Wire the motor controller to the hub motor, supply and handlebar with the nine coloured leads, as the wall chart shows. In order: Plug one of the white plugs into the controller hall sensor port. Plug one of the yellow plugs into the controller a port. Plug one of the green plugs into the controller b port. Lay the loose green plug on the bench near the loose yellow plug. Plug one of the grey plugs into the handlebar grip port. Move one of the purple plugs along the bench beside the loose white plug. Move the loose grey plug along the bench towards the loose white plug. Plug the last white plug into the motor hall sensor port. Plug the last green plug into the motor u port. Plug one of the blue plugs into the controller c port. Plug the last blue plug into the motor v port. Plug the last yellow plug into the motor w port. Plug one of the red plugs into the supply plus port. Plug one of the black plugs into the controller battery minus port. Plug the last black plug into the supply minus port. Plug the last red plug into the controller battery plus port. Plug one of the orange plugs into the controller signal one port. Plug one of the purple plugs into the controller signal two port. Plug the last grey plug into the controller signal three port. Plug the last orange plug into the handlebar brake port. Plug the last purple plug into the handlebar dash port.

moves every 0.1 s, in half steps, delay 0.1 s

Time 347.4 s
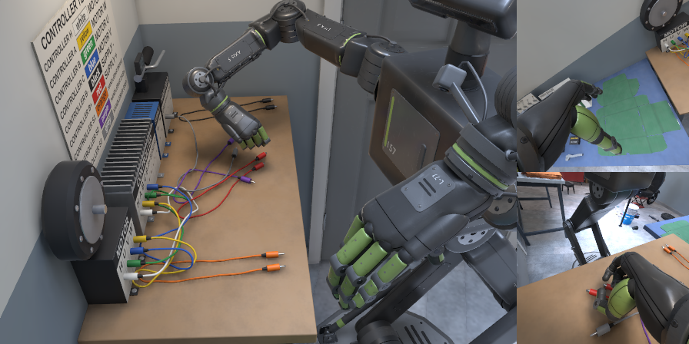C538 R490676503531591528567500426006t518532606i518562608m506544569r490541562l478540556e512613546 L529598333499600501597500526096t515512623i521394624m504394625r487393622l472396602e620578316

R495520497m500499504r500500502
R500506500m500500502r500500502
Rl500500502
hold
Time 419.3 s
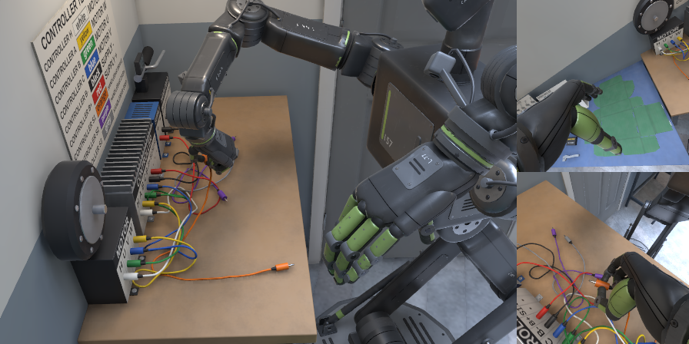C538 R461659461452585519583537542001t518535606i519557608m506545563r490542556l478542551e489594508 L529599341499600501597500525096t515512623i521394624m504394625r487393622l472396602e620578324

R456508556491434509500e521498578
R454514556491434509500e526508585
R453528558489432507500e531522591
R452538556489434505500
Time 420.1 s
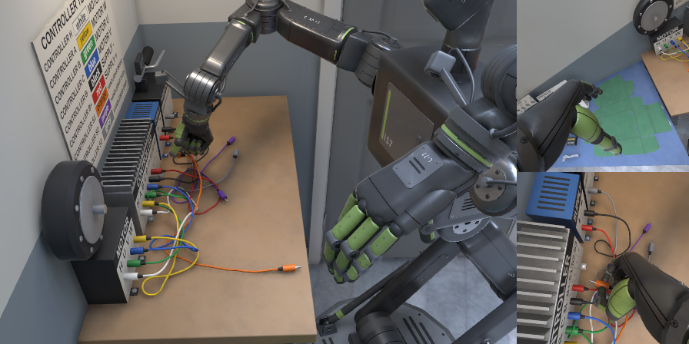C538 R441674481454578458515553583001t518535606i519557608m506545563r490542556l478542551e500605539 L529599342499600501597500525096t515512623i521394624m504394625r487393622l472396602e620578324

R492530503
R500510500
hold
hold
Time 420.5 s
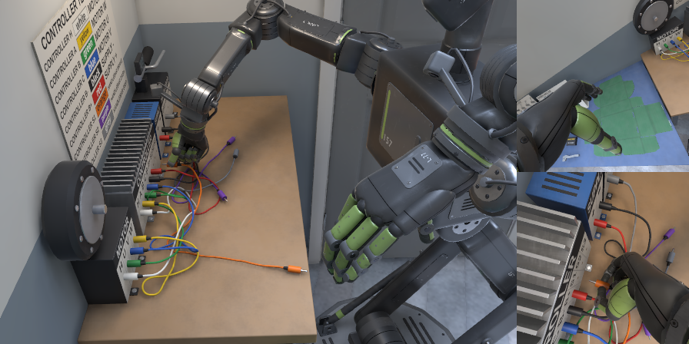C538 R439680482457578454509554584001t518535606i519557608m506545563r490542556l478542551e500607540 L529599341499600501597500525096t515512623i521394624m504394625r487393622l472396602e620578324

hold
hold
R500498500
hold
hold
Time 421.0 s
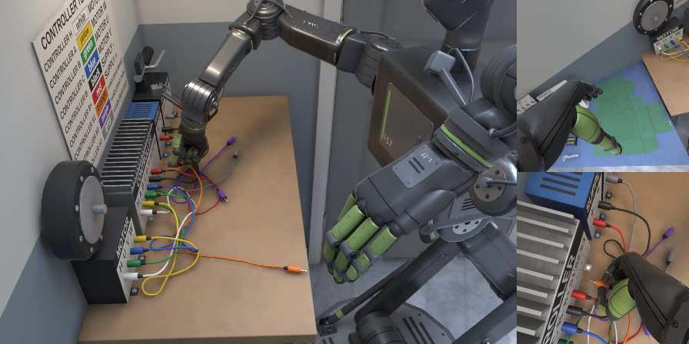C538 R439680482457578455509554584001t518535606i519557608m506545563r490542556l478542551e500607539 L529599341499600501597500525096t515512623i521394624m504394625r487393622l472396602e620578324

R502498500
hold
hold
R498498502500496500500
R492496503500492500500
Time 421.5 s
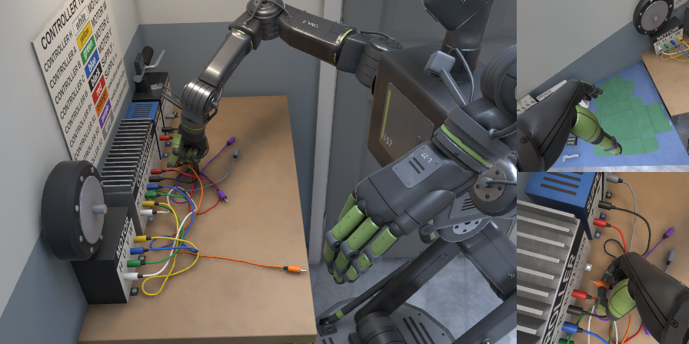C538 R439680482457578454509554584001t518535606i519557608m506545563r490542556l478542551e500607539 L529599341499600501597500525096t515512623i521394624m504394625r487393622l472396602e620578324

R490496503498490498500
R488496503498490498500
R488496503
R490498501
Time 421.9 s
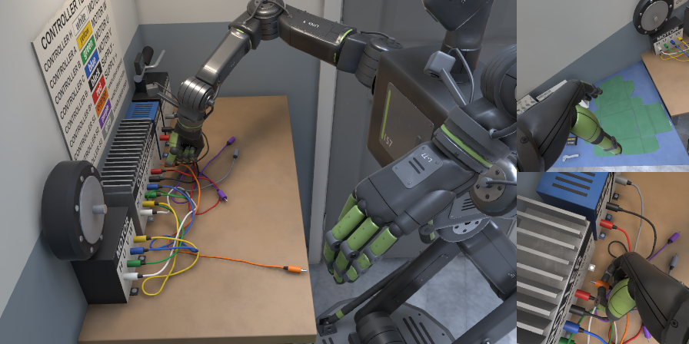C538 R437680482461578451504555584001t518535606i519557608m506545563r490542556l478542551e500607540 L529599341499600501597500525096t515512623i521394624m504394625r487393622l472396602e620578324

R490498501
R492498501
R492498501
R492498501
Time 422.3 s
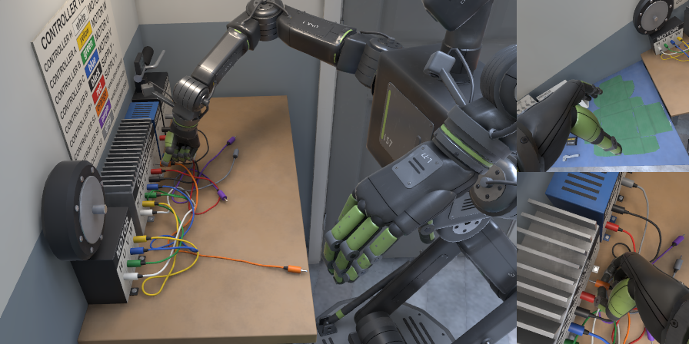C538 R434680482461578451504555584001t518535606i519557608m506545563r490542556l478542551e499607539 L529599341499600501597500525096t515512623i521394624m504394625r487393622l472396602e620578324

R494498501
hold
R498498500500502500500
R498496500500502498500
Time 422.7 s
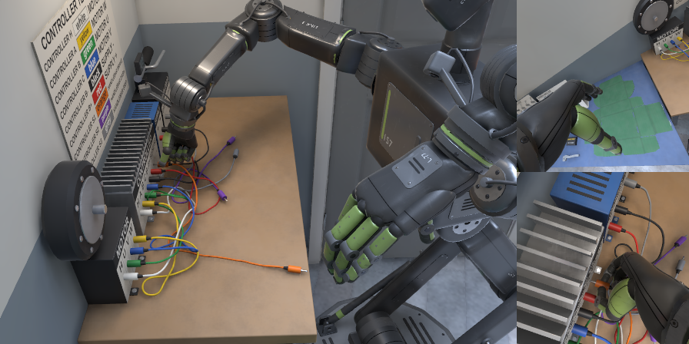C538 R433680482461578451504555584001t518535606i519557608m506545563r490542556l478542551e499607538 L529599341499600501597500525096t515512623i521394624m504394625r487393622l472396602e620578324

R498496500500502498500
R498498500
R496498500500502500500
hold
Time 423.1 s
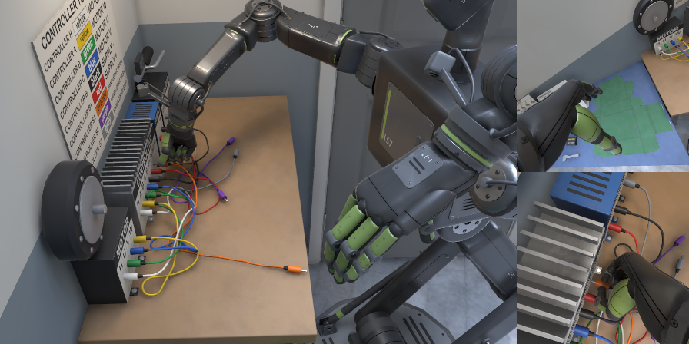C538 R433680482461578452506555584001t518535606i519557608m506545563r490542556l478542551e498607537 L529599341499600501597500525096t515512623i521394624m504394625r487393622l472396602e620578324

R496496500500502498500
hold
R494498501
hold
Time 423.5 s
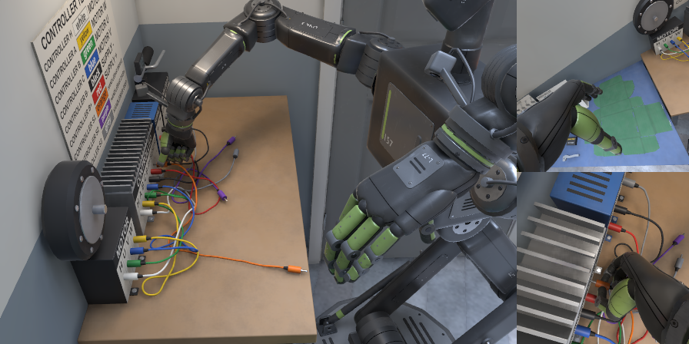C538 R432680482462579452508554583001t517535606i519557608m506545563r490542556l478542551e498607537 L529599341499600501597500525096t515512623i521394624m504394625r487393622l472396602e620578324

hold
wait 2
R492498501500500504500
R490498501501498506500
R490500501
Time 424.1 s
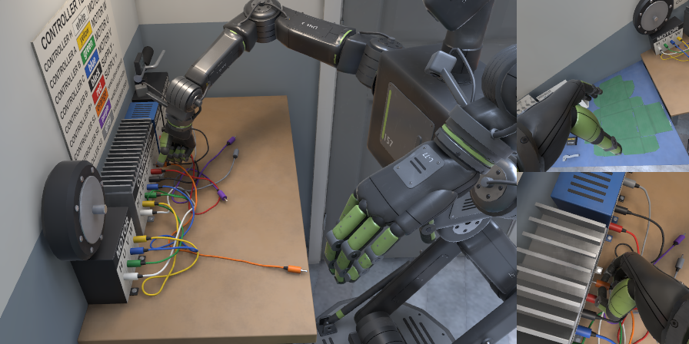C538 R431680482461579452507554584001t517535606i519558608m506545563r490542556l478542551e498607537 L529599341499600501597500525096t515512623i521394624m504394625r487393622l472396602e620578324

R490498501500500500500
R488496499500504498500e495494491
R486498500500506498500t504520487r500501500e492492487
R484498500500506498500
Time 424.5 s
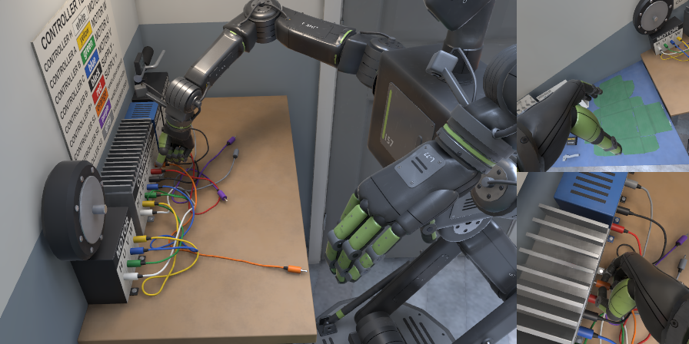C538 R431680482460579453508554584001t517536606i519558608m506545563r490542556l478542551e497607535 L529598341499600501597501525096t515512623i521394624m504394625r487393622l472396602e620578324

R482496500500506498500
R482496500500504498500
R478496499500504498500
R480498498
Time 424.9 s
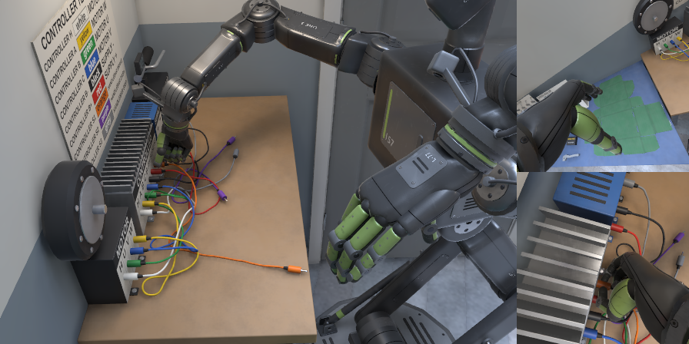C538 R429680482460580454512554583001t516536606i519558608m506545563r490543556l478542551e495606533 L529598341499600501597501525096t515512623i521394624m504394625r487393622l472396602e620578324

R482496498500502500500
R480496498500502500500
hold
R486498500498498502500
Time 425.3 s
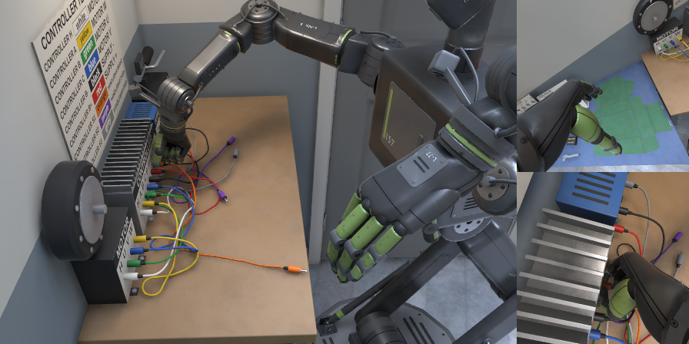C538 R429680482461580455515553583001t514536605i519558608m506545563r490543556l478542551e495606532 L530598341499600501597501525096t515512623i521394624m504394625r487393622l472396602e620578324

R494498501498494504500
R498498502499492506500
R502500502499492506500
R504498502500494504500
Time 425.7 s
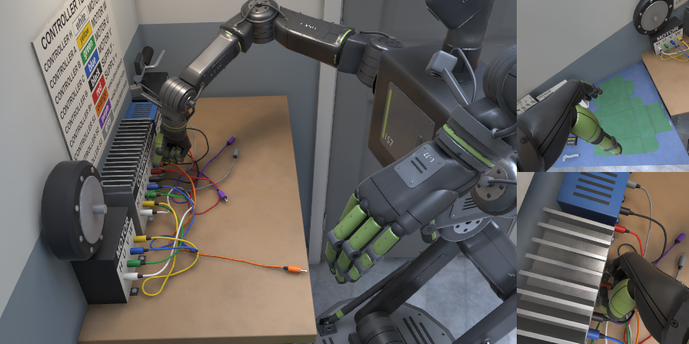C538 R429680482460579453510554583001t515536606i519558608m506545563r490543556l478542551e496607535 L529599341499600501597500525096t515512623i521394624m504394625r487393622l472396602e620578324

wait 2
R500498500
Rt503516491i503484491
Rt501506497i501494497
R502496502t500499500i500501500
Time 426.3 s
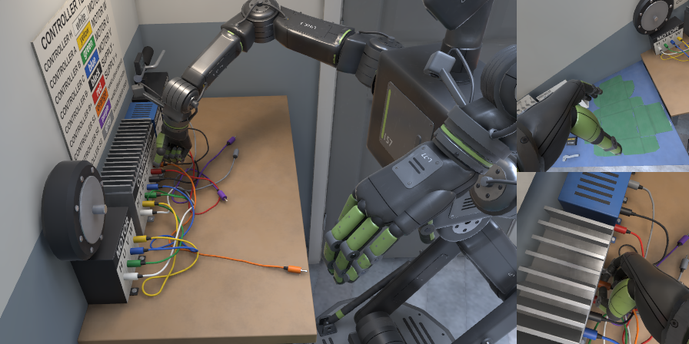C538 R429680482460579453508554584001t516536606i518558608m506545563r490543556l478542551e497607535 L529599341499600501597500525096t515512623i521394624m504394625r487393622l472396602e620578324

R511480511t500497500i500503500
R521460520500496500500t500495500i500505500
R533440524506478501500t500490501i499510499m500499505r500499502l501498502
R541430521512456503500t501493501m500498507r500498506l501498503
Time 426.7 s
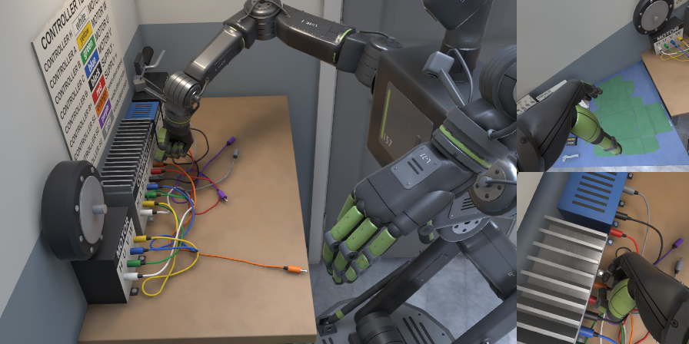C538 R432674485461579452505554584007t516531606i519562608m506545563r490543556l478542551e501604541 L528599341499600501597500525096t515512623i521394624m504394625r487393622l472396602e620578324

R541434505515442504500t501496500i499505500m500498507r500499504l500498506
R540444485515436504500m500500506l500499505
R543462473517436506500m500500505r500500502e522484519
R547476468515436508500e520488516
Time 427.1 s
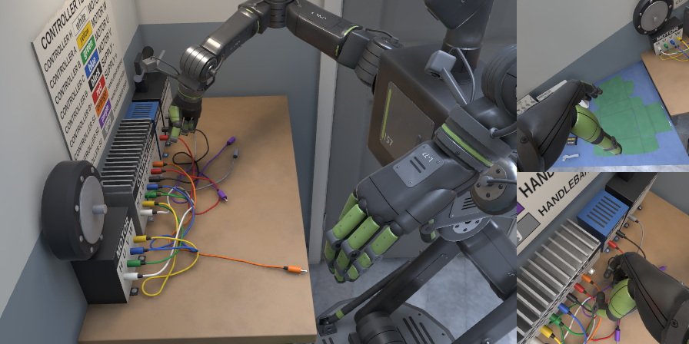C538 R442661484481583448466544583016t517525606i517569608m506543572r490541561l478539557e508601547 L529599342499600501597500525096t515512623i521394624m504394625r487393622l472396602e620578324

R547486468513436510500r500500502l501500502
R547492468512436513500r500500502
R545496468510434515500r500500502
R544502466508434515500r500500502
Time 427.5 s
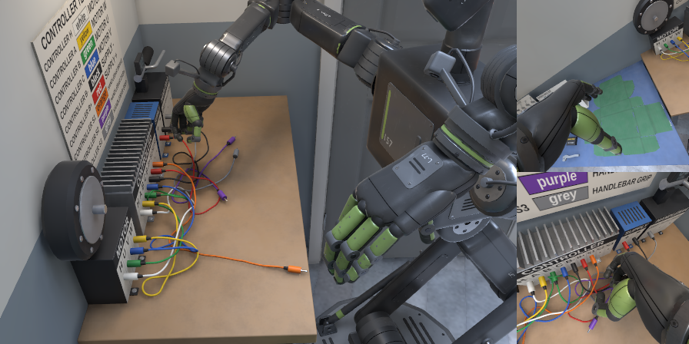C538 R452659477498588452427531561016t517525606i517569608m506543574r490541564l479539559e512602551 L529599341499600501597500525096t515512623i521394624m504394625r487393622l472396602e620578324

R545508468504436516500
R543514469502436516500r500499501e521514520
R539524471502434516500r500499501
R535534474500434516500
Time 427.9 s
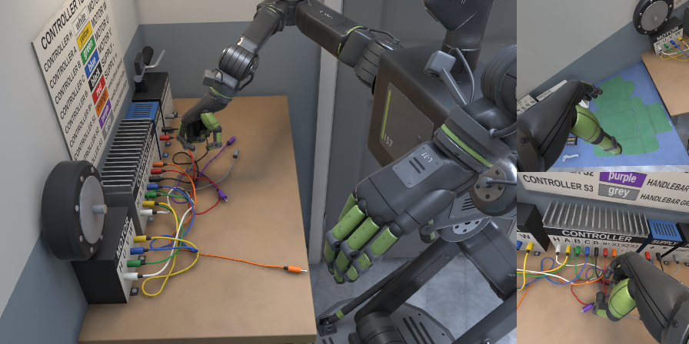C538 R462662470509590457404519519016t517525606i517569608m506543574r490541565l479539560e516605555 L529598341499600501597500525096t515512623i521394624m504394625r487393622l472396602e620578324

R528550479496434517500
R518560484494436517500
R511568491494440515500
R505572493491446511500
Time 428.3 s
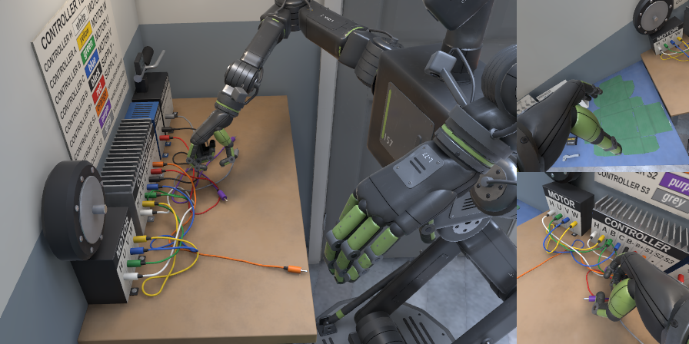C538 R467673466518591463405507471016t517525606i517569608m506543574r490540566l479539560e517611557 L529599341499600501597500525096t515512623i521394624m504394625r487393622l472396602e620578324

R502568498493462509500
R500556500497480506500
R500532500498492502500
hold
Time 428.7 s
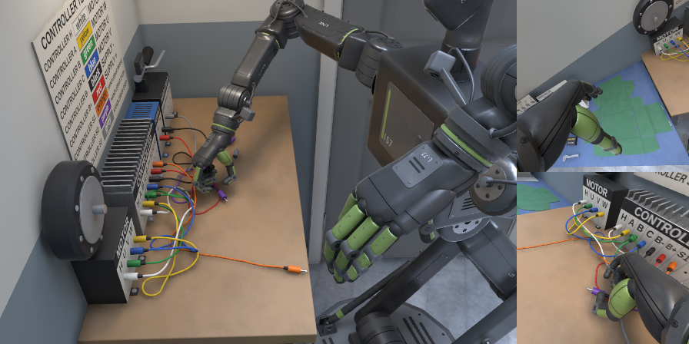C538 R468687465522591464414500448016t517525606i517569608m506543574r490540566l479539560e514614556 L529599341499600501597500525096t515512623i521394624m504394625r487393622l472396602e620578324

hold
R500498502500500500500
hold
hold
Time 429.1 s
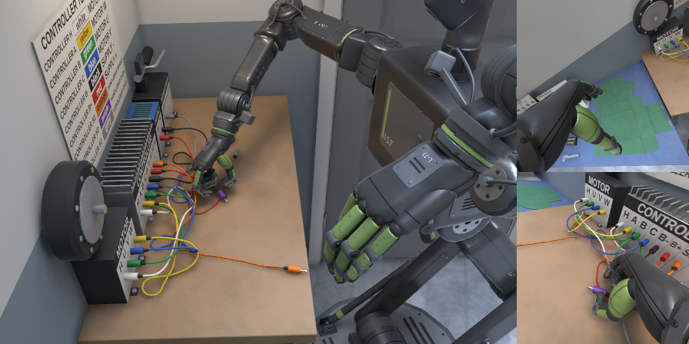C538 R468687465522591464415500448016t517525606i517569608m506543574r490540566l479539560e515614556 L529599341499600501597500525096t515512623i521394624m504394625r487393622l472396602e620578324

R506512501t500505500i500495500
R510522503
R508524503i500495500
R502516502i501495500
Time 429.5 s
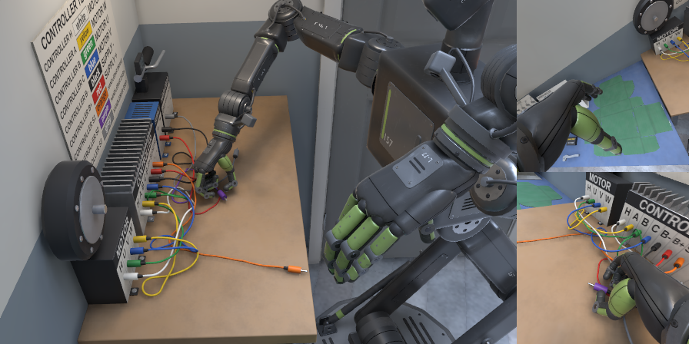C538 R469690466522591464415500448010t517529606i517565608m506543574r490540566l479539560e514615555 L529599341499600501597500525096t515512623i521394624m504394625r487393622l472396602e620578324

R502508500i501495500
R502502500t501502500i501495500
Rt500503500i500495500
Rt500504500i500495500
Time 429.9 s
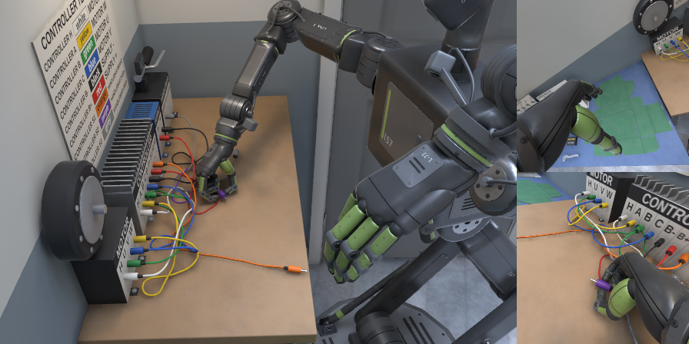C538 R469692466522591464415500448005t517531607i519559608m506543574r490540566l479539560e514616555 L529599341499600501597500525096t515512623i521394624m504394625r487393622l472396602e620578324

Rt500499500i500499500
Rt501505498i501494497m500500499r500500499l500500499
Rt501510495i502490494m500500497r500500497l500500497
R500500500t502514493i503487492
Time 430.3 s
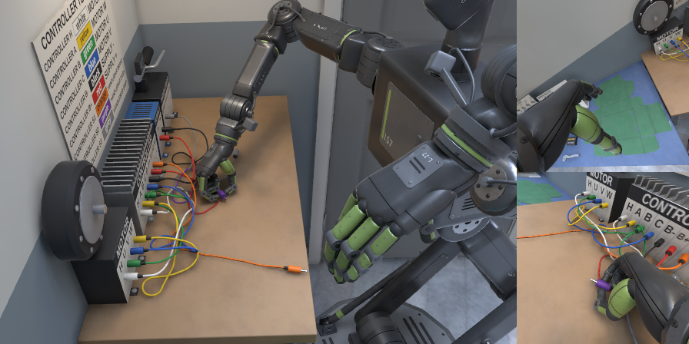C538 R469692466522591464415500448002t517533607i518557608m506543573r490540565l479539559e514616555 L529599341499600501597500525096t515512623i521394624m504394625r487393622l472396602e620578324

Rm500500497r500500497l501500497
Rm500500497r500500497l501501497
Rm500500497
Rm500500497r500500497l500500498
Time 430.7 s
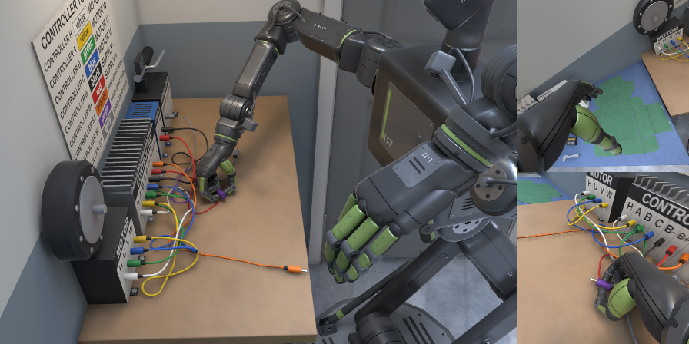C538 R469692466522591464415500448001t518534606i519556607m506543569r490540561l479540555e514616555 L529599341499600501597500525096t515512623i521394624m504394625r487393622l472396602e620578324

R500494500t502518490i504483489m500500497r500500497l500500498
R500488500t502520488i504481487m500500497l500500498
R502482500i504480487m500500497r500501498l500501498
R502476502t503520488
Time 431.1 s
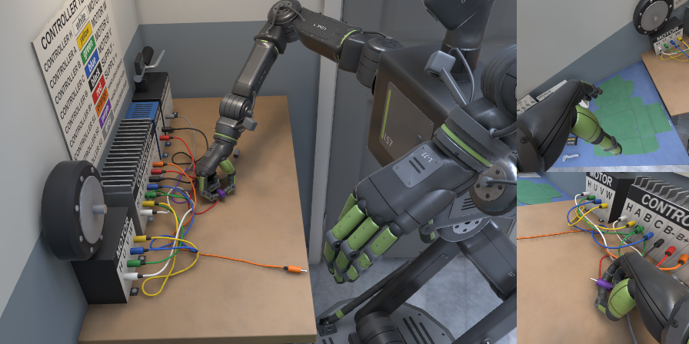C538 R469691466522591464415500448000t517535605i519556607m507543565r491540558l479540553e515615556 L529599341499600501597500525096t515512623i521394624m504394625r487393622l472396602e620578324

R500476502m500501498r499501499l500501499
R500478500
R502486500i504480486m500501499r499501499l500501499
R502492500
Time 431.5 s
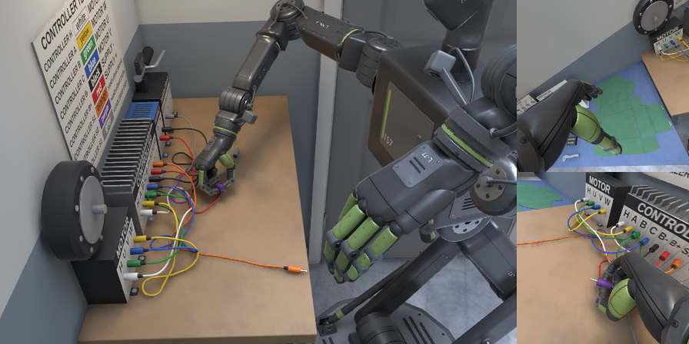C538 R469686466522591464415500448000t517536604i519556608m507544563r490541557l478541552e516614557 L529599342499600501597500525096t515512623i521394624m504394625r487393622l472396602e620578324

hold
Rt503519490r500502499
hold
hold
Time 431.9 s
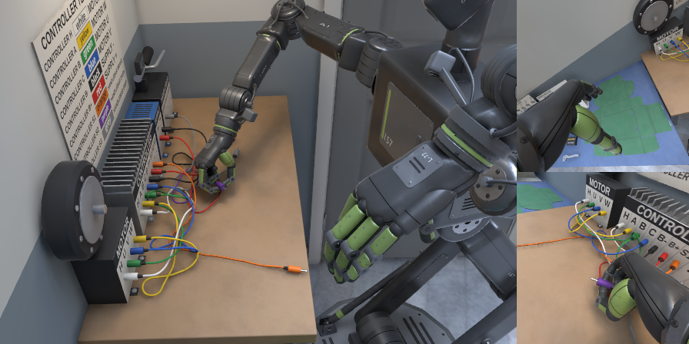C538 R469686466522591464415500448000t517536604i519556608m507545563r490543556l478542551e516614557 L529599341499600501597500525096t515512623i521394624m504394625r487393622l472396602e620578324

hold
hold
hold
hold
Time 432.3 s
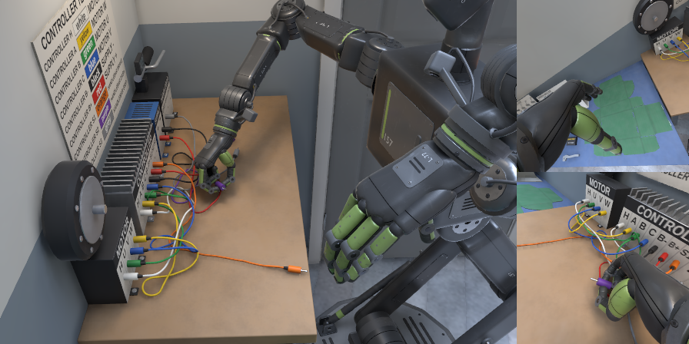C538 R469686466522591464415500448000t517536604i519557608m507545563r490543556l478542551e516614557 L529599341499600501597500525096t515512623i521394624m504394625r487393622l472396602e620578324

R500478502
R499456508502504498500
R498452518505522495500
R499460526509544491500
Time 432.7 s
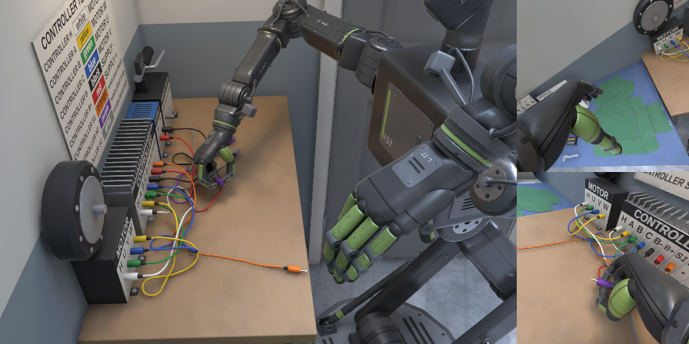C538 R469680467522591464413501451000t517536604i519557608m507545563r490543556l478542551e519613559 L529599341499600501597500525096t515512623i521394624m504394625r487393622l472396602e620578324

R496470535511558489500
R492480537510562487500
R490488537510564485500
R490492535508564483500
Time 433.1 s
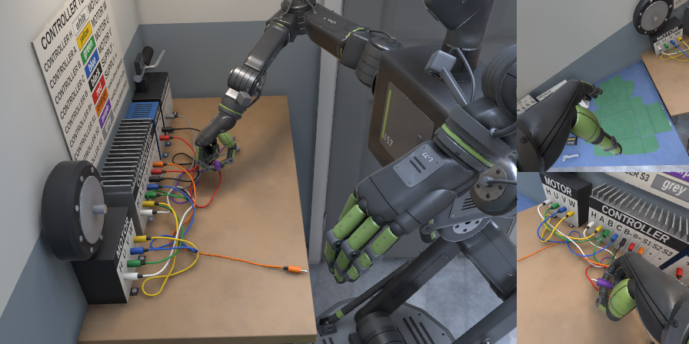C538 R468675475514592463401512492000t517536604i519557608m507545563r490543556l478542551e522613561 L529599342499600501597500525096t515512623i521394624m504394625r487393622l472396602e620578324

R487494530506564481500e480484486
R483496526504564481500e474482483
R481496524502562482500e471480477
R479496523500564480500
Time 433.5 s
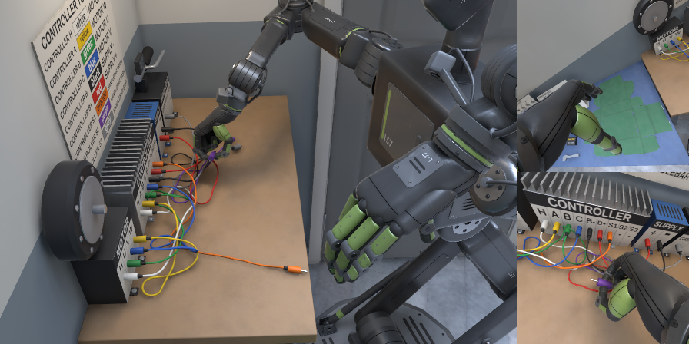C538 R464673481508591460411525539000t517536604i519557608m507545563r490543556l478542551e517609557 L529598341499600501597500525096t515512623i521394624m504394625r487393622l472396602e620578324

R476496519498564482500
R474496515494564483500
R471496514492564483500
R471498512490562485500
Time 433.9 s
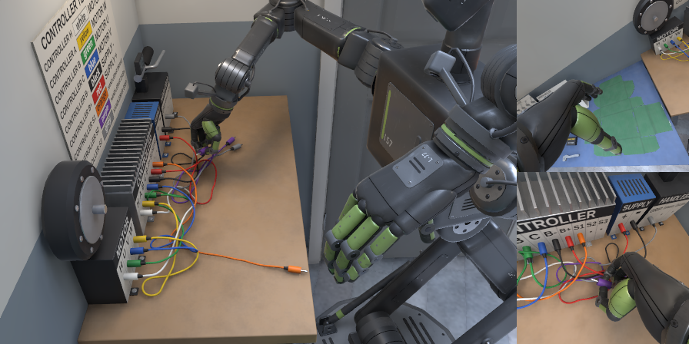C538 R458673485500589455443537573000t517537604i519557608m507545563r490543556l478542551e511607552 L529599341499600501597500525096t515512623i521394624m504394625r487393622l472396602e620578324

R469502512488562487500
R467506512486562488500
R467512512487560490500e482498482
R469522510487554493500e484500484
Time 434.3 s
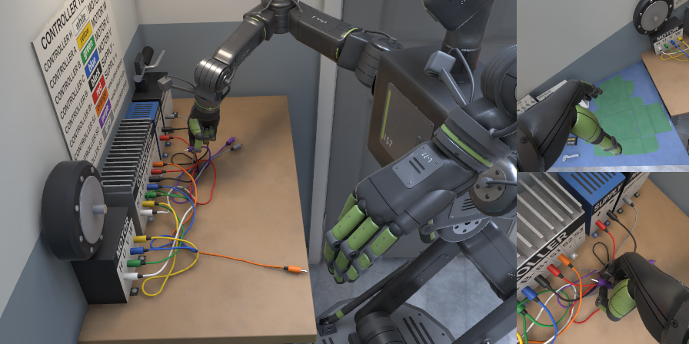C538 R451674487486585450486549586000t517537604i519557608m507545563r490543556l478542551e507607548 L529599341499600501597500525096t515512623i521394624m504394625r487393622l472396602e620578324

R475530507490536497500
R482534504494520499500
R492522503498510500500
hold
